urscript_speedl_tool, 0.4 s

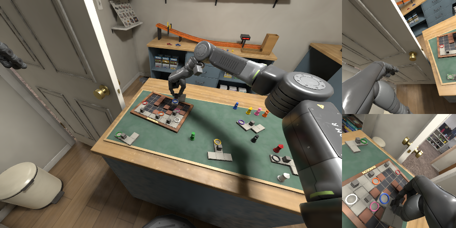R 30 366 510, 1 100 -1, -97 1 22, 3, tips 15 33 124, 16 58 126, 6 45 63, -10 43 56, -22 42 51. L -372 140 257, 0 100 0, 14 0 -99, 96, tips 15 12 123, 21 -106 124, 4 -106 125, -13 -107 122, -28 -104 102. Base. Camera 1330, 1 70 71, 100 -1 0

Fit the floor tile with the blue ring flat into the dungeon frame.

speedl(in_tool([-0.013, 0.119, 0.010, 0.00, -0.01, 0.06]), a=5) # right
rq_move(255) # right
set_thumb([0.000, 0.000, 0.000]) # right
set_index([0.000, 0.000, 0.000]) # right
set_middle([0.000, 0.000, 0.000]) # right
set_ring([0.000, 0.000, 0.000]) # right
set_little([0.000, 0.000, 0.000]) # right
speedl(in_tool([-0.001, 0.001, 0.000, 0.00, 0.00, 0.00]), a=5) # left
rq_move(0) # left
set_thumb([0.000, 0.000, 0.000]) # left
set_index([0.000, 0.000, 0.000]) # left
set_middle([0.000, 0.000, 0.000]) # left
set_ring([0.000, 0.000, 0.000]) # left
set_little([0.000, 0.000, 0.000]) # left
set_base([0.000, 0.000, 0.000])
